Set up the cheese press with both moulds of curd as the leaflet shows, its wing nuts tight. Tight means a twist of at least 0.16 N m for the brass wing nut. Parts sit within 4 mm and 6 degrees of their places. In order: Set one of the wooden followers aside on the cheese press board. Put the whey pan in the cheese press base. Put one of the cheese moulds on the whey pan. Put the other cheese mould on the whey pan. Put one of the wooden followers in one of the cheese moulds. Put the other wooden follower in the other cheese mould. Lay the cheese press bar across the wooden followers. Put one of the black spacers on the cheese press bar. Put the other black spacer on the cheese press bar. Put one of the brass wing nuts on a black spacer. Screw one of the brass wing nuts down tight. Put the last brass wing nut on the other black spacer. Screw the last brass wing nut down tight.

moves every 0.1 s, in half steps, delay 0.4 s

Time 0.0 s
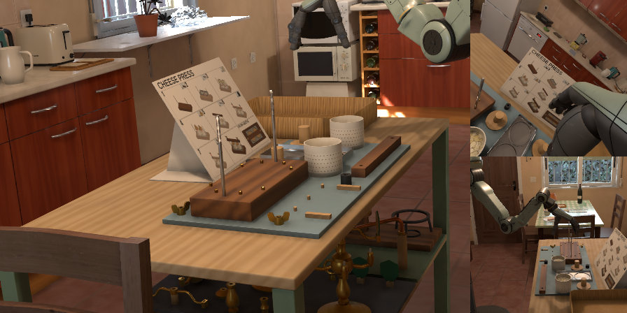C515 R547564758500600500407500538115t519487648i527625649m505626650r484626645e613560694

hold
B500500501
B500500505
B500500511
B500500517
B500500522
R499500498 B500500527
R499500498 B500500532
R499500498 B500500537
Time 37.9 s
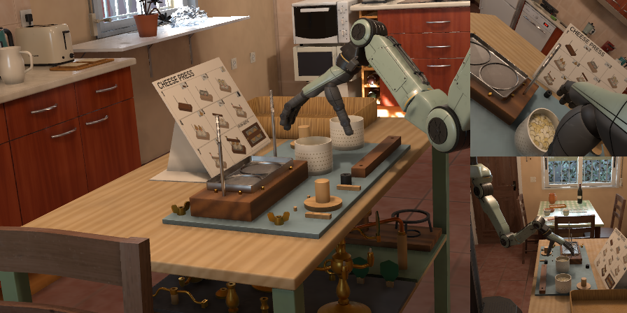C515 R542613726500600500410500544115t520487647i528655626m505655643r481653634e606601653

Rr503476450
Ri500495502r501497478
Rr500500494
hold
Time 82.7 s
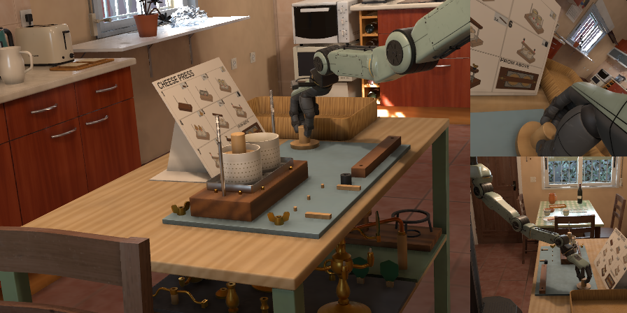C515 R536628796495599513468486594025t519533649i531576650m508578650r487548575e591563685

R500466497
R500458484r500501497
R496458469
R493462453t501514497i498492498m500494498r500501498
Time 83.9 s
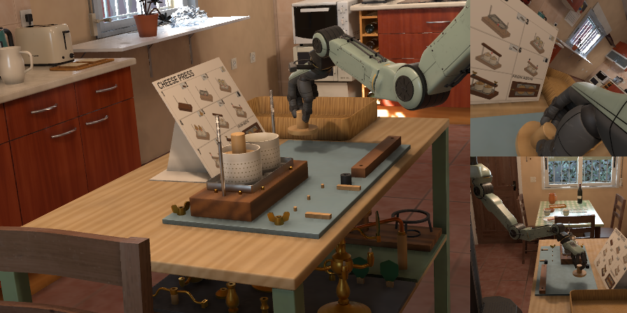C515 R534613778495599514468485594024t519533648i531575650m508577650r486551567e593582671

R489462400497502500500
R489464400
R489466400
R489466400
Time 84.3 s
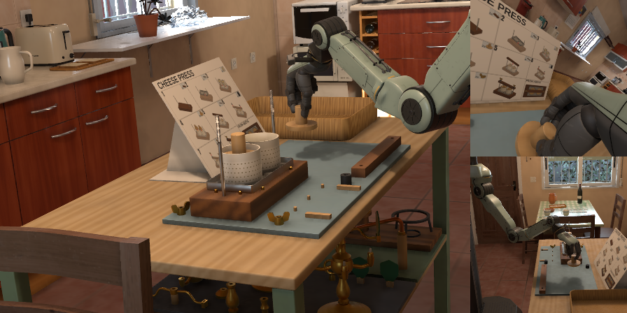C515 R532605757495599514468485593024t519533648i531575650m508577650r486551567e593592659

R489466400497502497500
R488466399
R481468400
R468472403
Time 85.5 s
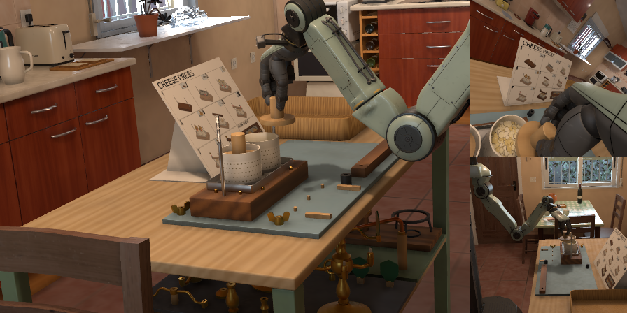C515 R512588700495599513470486594024t519533648i531575650m508577650r486551567e580597635

hold
hold
R501506502499500498500
R501514502
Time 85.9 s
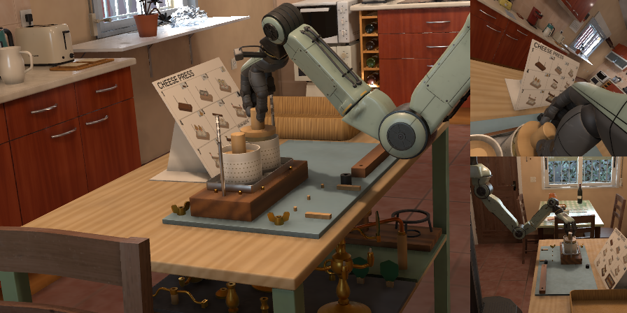C515 R502594699496599513470487594024t519533648i531575650m508577650r486551567e577596633

R501522502499500498500
R500526500
R502528499
R502526499
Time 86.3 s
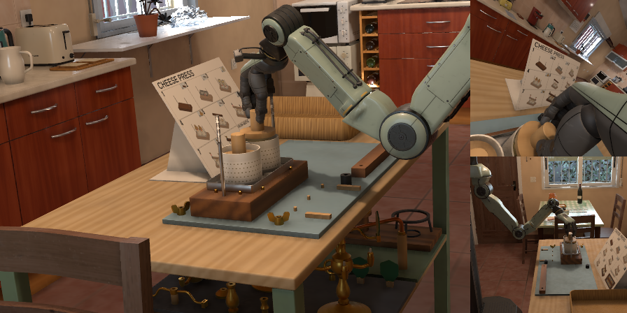C515 R502595699496599512470487594024t519533648i531575650m508577650r486551567e577596633

R500514500
hold
hold
Rt502513497i499494498m499495498
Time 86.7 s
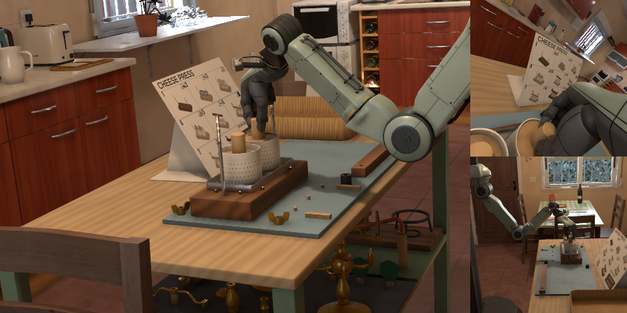C515 R502600699497599512470488595024t519533648i531575650m508577650r486551567e579598632

Rt501504499i500498499m500498499
Rt500499500i500501500m501500500
Rm501501500
Rt500499500m500501500
Ri500501500m500501500
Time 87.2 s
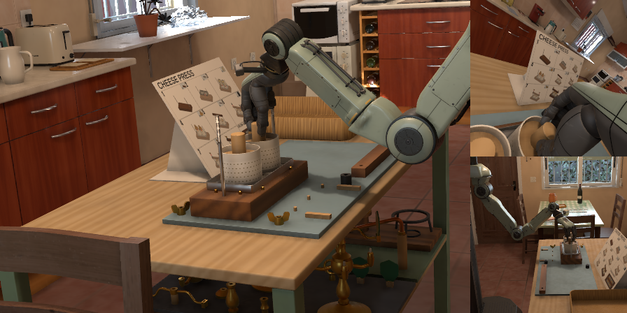C515 R502602699496599512470488594024t520533648i531576650m508577650r486551567e580598632

Rt500497500i500503500m500503500
Rt500493500i500509500m500508500r500499504
Rt500492500i500510500m500509500r500499506
Rt500495500r500499507
Rt500499500r500499507
Rr500499506
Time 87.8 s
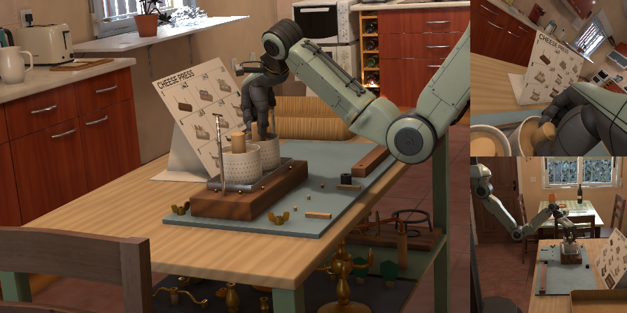C515 R502602699496599512470488595031t520529649i531579650m509581650r486551567e580598632

R500496500r500499504
R500478500m499500500r500499502
R500458500
R500450500
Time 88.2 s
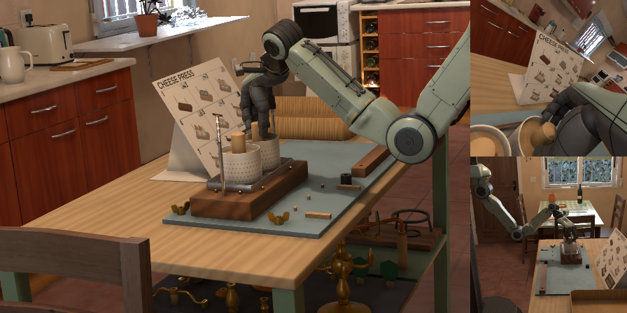C515 R502602699496599512470488594046t519524649i531588650m509588650r487550576e580598632

R500456500
R500474500
hold
R500500500
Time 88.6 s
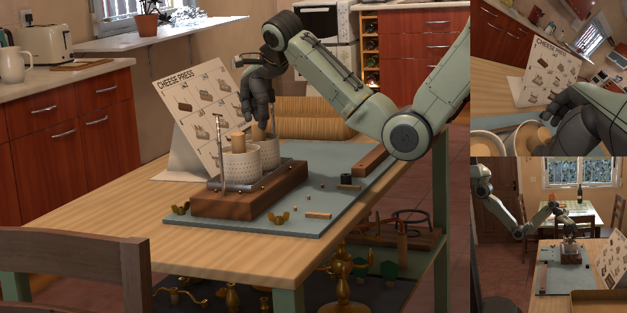C515 R502596699496599512470488594045t519524649i531588650m508589650r487548579e578597633

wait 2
R500490500e499490498
R500474500e499474498
R500458500e497460500
R500452500e496456501
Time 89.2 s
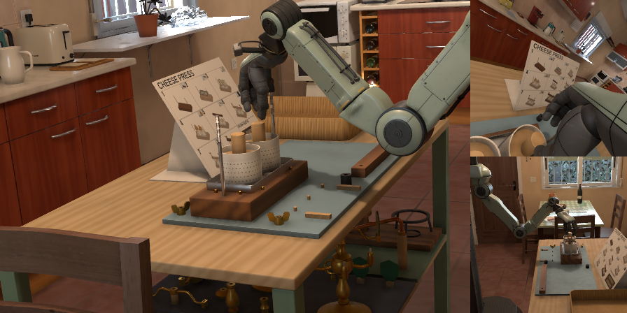C515 R502591699496599512470488594045t519524649i531588650m508589650r487548579e575594634

R500452500e496456501
R500458500e497458500
R500470500e503464497
R502488499e505480496
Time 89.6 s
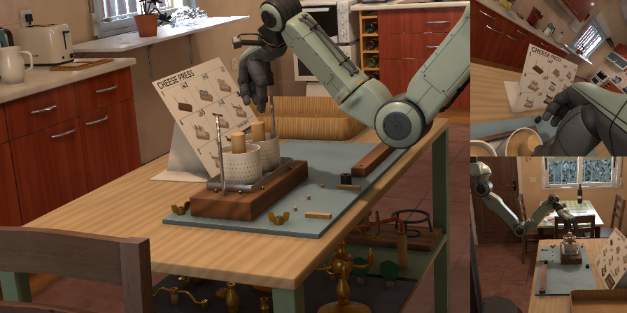C515 R502586699496599512470488594045t519524649i531588650m508589650r487548579e575589634

hold
R500500500
hold
hold
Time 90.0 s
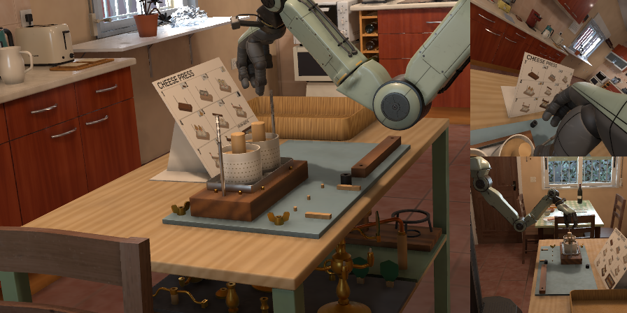C515 R502577699496599512470488595045t519524649i531588650m508589650r487548579e575580634

R527504506500496500500t500499500i500502500m500501500
R556510515500490500500
R581516522500484500500i500501500
R593522527500480500500t500499500
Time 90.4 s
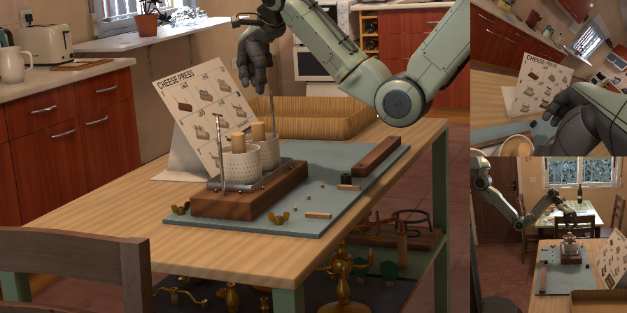C515 R502577699496599512470488594045t519524649i531588650m508589650r487548579e575580634

R597530534499478498500
R591536540496476498500
R585542545496476498500
R582548550497478497500
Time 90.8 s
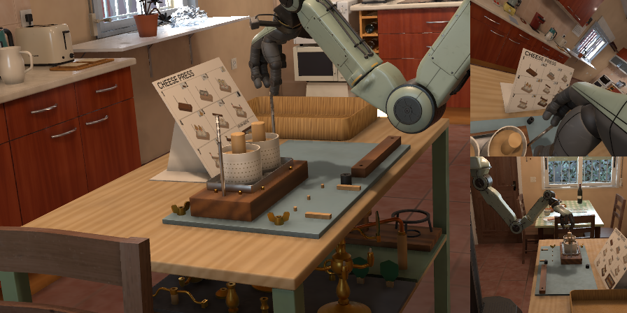C515 R513579702496599512463488592047t519523649i531590650m508589650r487548579e583585635

R577552554496478495500
R575554554495478497500
R573554556495478497500
R573554556496476495500
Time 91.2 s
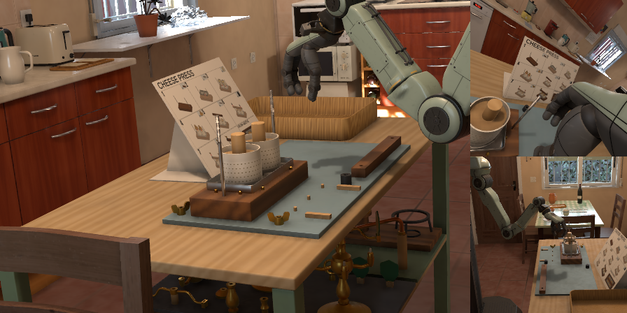C515 R533586710495599509447490584048t519523649i531590650m508589650r487548579e600591637

R573554556496476495500
R572554557496478495500
R569554557498478494500
R569556557499476496500
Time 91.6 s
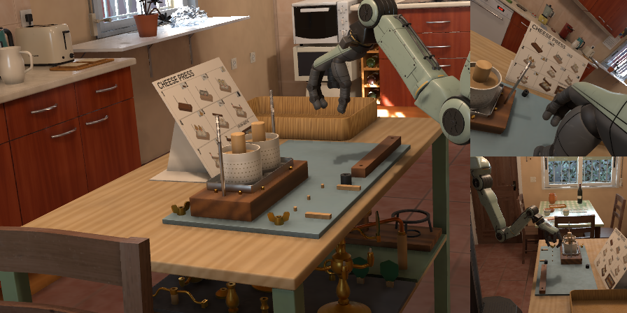C515 R550598722496600504433494574048t519523649i531590650m508589650r487548579e611593640

R569558557499476498500
R563556554499478498500
R543556537502484499500
R522550518502492499500
